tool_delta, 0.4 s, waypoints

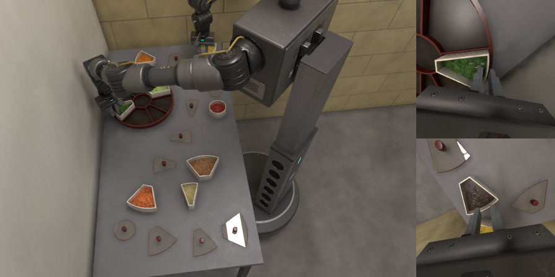R -31 1154 1254, 0 100 0, -100 0 7, 22. L -436 1206 927, 0 100 0, -80 0 -60, 14. Base. Camera 1257, 0 84 54, 100 0 0

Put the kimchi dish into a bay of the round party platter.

R500500500 L500501497500500500508 B500500500
